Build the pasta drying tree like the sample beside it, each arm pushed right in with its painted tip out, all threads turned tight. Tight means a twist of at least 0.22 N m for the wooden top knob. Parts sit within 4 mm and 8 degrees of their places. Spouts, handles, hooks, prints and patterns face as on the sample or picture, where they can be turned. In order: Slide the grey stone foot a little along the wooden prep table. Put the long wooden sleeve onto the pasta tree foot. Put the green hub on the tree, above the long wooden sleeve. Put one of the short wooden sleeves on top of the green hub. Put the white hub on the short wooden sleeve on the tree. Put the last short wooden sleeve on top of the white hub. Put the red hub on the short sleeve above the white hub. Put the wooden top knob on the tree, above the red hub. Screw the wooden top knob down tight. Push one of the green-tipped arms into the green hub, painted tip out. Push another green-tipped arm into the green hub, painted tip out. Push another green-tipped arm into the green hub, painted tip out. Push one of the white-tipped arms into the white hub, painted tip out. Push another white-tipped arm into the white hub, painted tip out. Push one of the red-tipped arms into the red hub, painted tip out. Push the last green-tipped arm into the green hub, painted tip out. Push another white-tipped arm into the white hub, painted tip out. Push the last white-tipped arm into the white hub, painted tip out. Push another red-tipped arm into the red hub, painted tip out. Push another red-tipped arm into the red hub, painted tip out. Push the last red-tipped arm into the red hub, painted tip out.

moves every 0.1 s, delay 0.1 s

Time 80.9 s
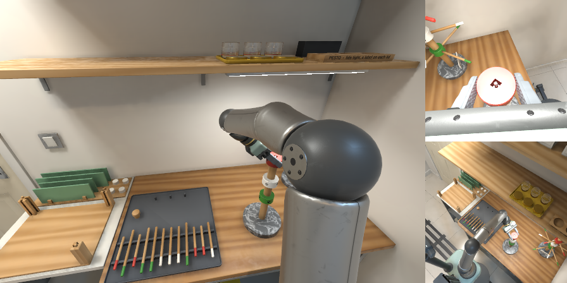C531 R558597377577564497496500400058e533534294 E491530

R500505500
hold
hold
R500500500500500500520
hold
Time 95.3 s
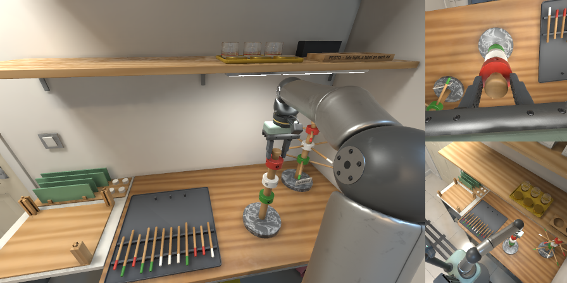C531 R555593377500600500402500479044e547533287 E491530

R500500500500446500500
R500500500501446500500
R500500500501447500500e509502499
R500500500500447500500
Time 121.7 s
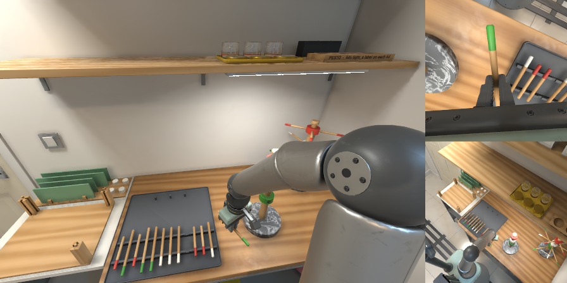C531 R520654348496600506422500438009e542532285 E491530

R564496492500476500500
R563498494500476500500
R563499498500477499500
R563499503500477500500
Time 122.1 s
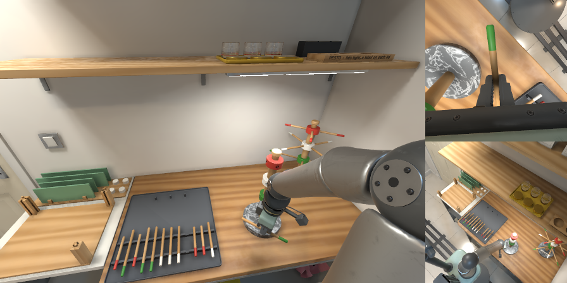C531 R548653345493600503449499414009e550532278 E491530

R561499511500476500500
R558498521501476500500e549520506
R551495533501477500500
R543492543501479500500
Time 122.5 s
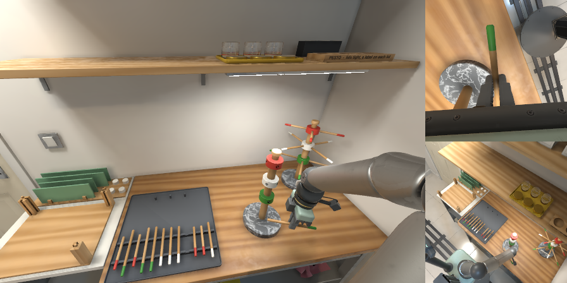C531 R577651354491600501487500401009e574540280 E491530

R530490551500484500500
R519488553500489500500
R509490544501494500500
R501493531501497500500
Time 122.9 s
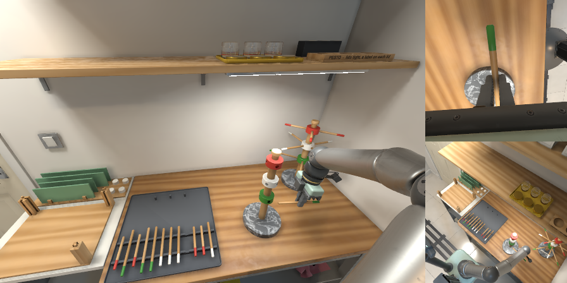C531 R587647375491600499506500400009e585552293 E491530

R498496516
hold
hold
R500500500
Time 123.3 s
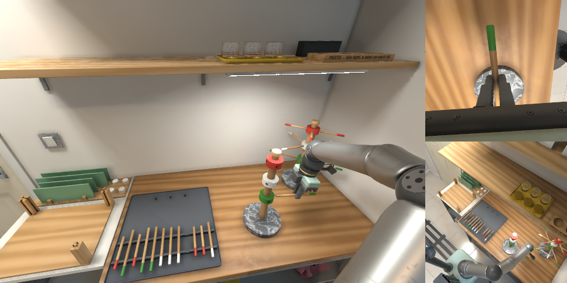C531 R587646379491600500507500400009e585553296 E491530

R499500500
R497500499500501500500
R494500498500502500500
R492500499
R493500500500499500500
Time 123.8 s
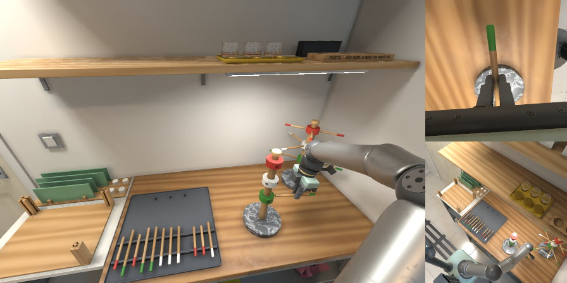C531 R586646379491600500505501400009e584552295 E491530

R493499505500493500500
R494499506500491500500
R496500494500508500500
R496500484500522500500
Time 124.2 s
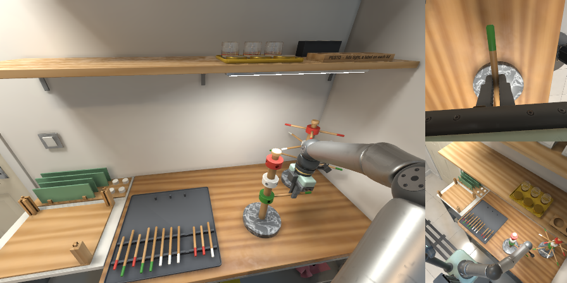C531 R583645380491600499513500401009e584553297 E491530

R495500499500501500500
R494500517499477501500e513516514
R495501504499495501500e506505502
R496500484501522500500
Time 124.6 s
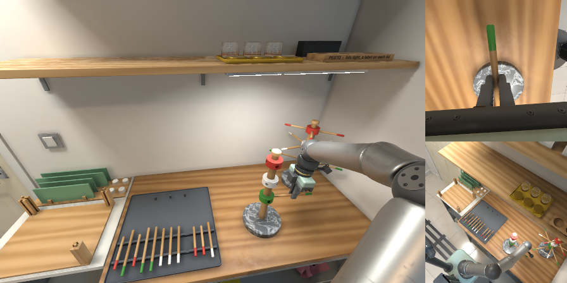C531 R582646380491600498513499401009e583553296 E491530

R495499496501505500500
R494500516499478501500
R494501504499495502500
R496500484501521501500
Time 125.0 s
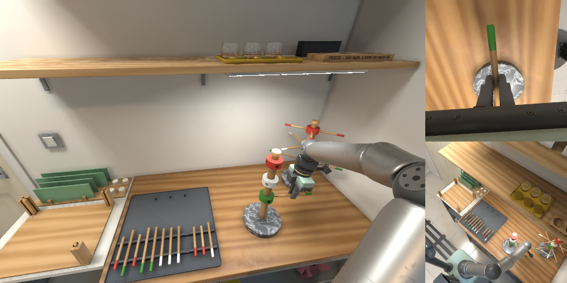C531 R581646380491600498513499401009e583552296 E491530

R495499495501504500500
R494500515499478501500
R494501504499495502500
R496500484500521500500
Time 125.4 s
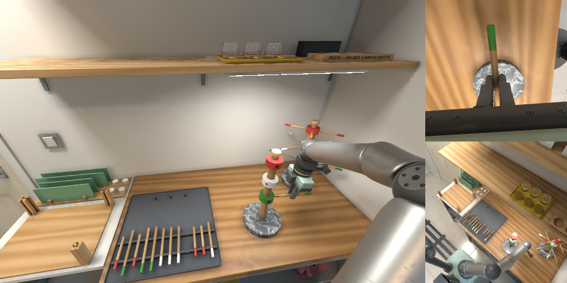C531 R581646380492600499513500401009e583553297 E491530

R495499495501504500500
R495500515500479501500e512514512
R495501504499495501500e506506503
R496500486500519500500
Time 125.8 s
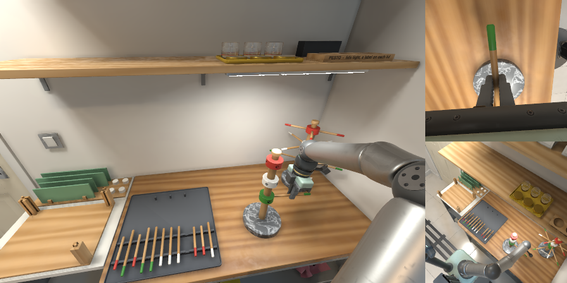C531 R580646380492600499512500401009e583552296 E491530

R495500495500505500500
R495500513499482501500
R495501504500495502500
R496500487501517501500
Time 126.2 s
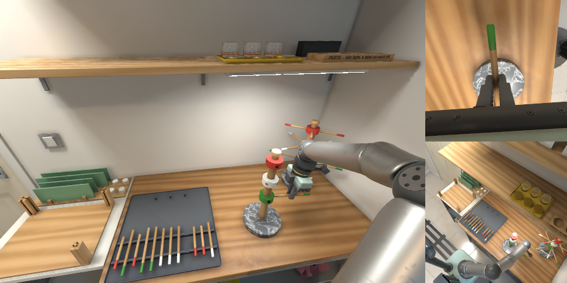C531 R580645379492600499511500401009e583552296 E491530

R495499496500504500500
R494500512499483500500
R495501504500496501500
R495500489501516501500
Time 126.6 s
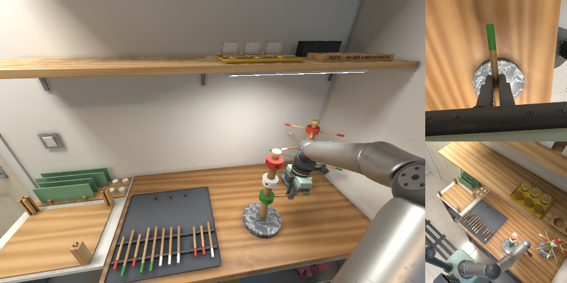C531 R579646379492600499512500401009e582551296 E491530

R495500497500504501500
R494500511499485501500
R495500503500497501500
R496500490501516500500
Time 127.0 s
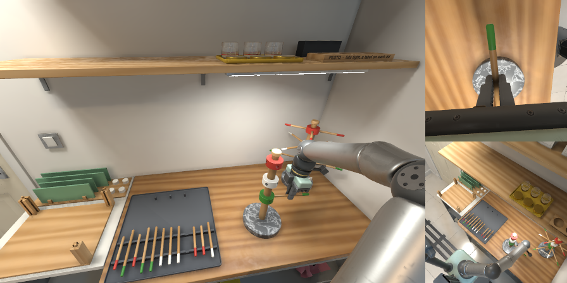C531 R579646379491600499511500401009e582552296 E491530

R496500496500505500500
R496500510499487501500e510510508
R499500508500491501500
R503500499501504501500
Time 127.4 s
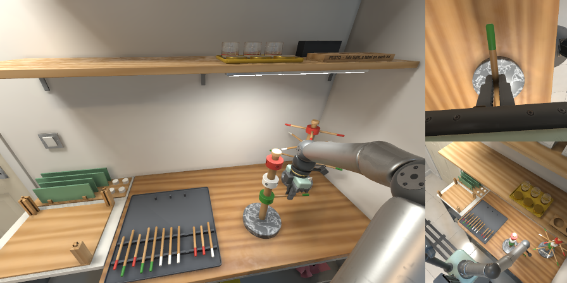C531 R579646379492600499509499400009e582552296 E491530

hold
hold
hold
R503499500500501500514
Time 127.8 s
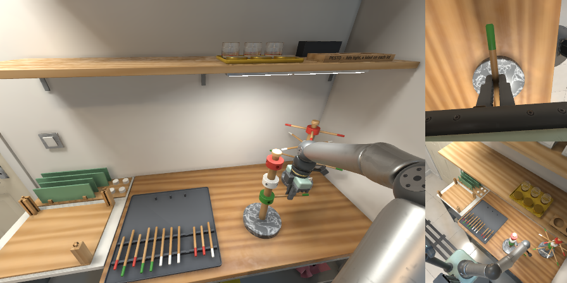C531 R579646378491600500506500400009e583552296 E491530

hold
hold
hold
hold
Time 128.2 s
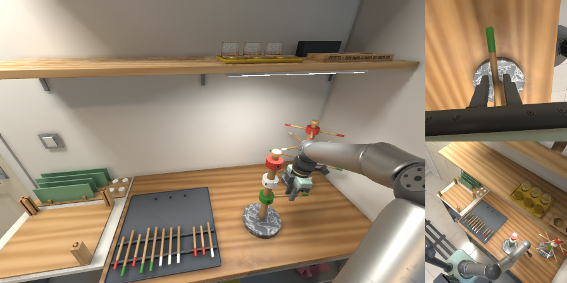C531 R580646378491600500505500400023e583552295 E491530

hold
R501490500
R501479498
R500475487500501500500
R498477474500502500500
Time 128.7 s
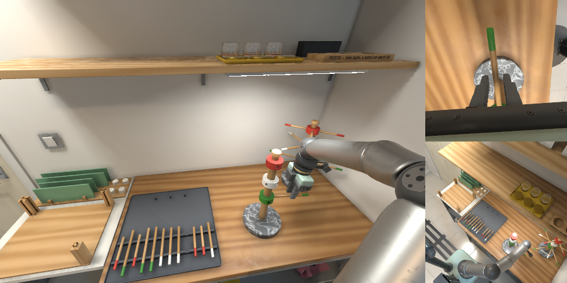C531 R580640377491600500505500400023e581548291 E491530

R493477459500505499500
R484479450500508499500
R470487451500512500500
R459498457499516500500
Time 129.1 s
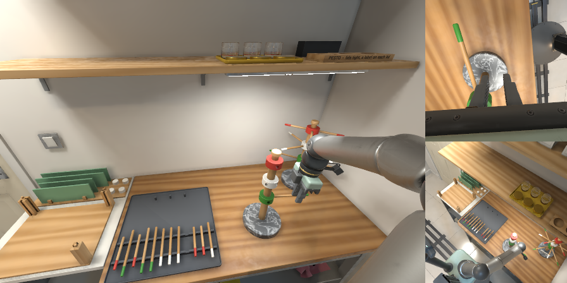C531 R576631361492600501497501400023e569538278 E491530

R450509468499518500500
R444516478499519500500
R442519485499520500500
R442520491499520500500
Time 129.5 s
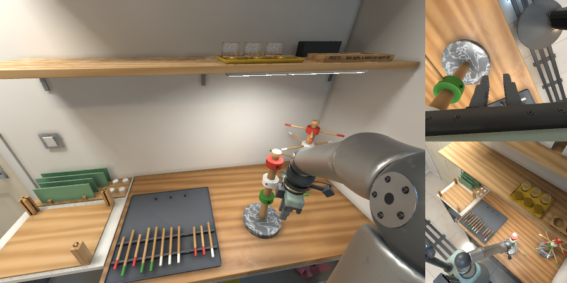C531 R555634347493600502471500404023e540529270 E491530

R443521495500519500500
R444521497500518500500
R446519498500518500500e530503513
R448518499500518501500e538507523
